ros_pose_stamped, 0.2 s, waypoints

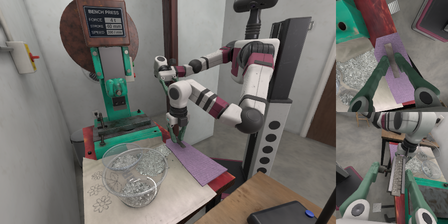R 413 221 200, -49 70 -52, 82 57 -1, 60. L 377 381 38, 6 -9 -99, -79 -61 0, 14. Camera 291 914 393, 20 -89 -40, -98 -21 -4
right_pose: {position: {x: 0.4125, y: 0.2209, z: 0.2004}, orientation: {x: -0.408, y: -0.770, z: -0.225, w: 0.436}}
right_gripper: {position: 0.0600}
left_pose: {position: {x: 0.3773, y: 0.3807, z: 0.0376}, orientation: {x: 0.897, y: -0.439, z: 0.047, w: 0.025}}
left_gripper: {position: 0.0138}

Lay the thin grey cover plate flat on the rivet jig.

right_pose: {position: {x: 0.4122, y: 0.2202, z: 0.2019}, orientation: {x: -0.407, y: -0.770, z: -0.226, w: 0.436}}
right_gripper: {position: 0.0468}
left_pose: {position: {x: 0.3768, y: 0.3804, z: 0.0382}, orientation: {x: 0.897, y: -0.439, z: 0.048, w: 0.025}}
left_gripper: {position: 0.0091}
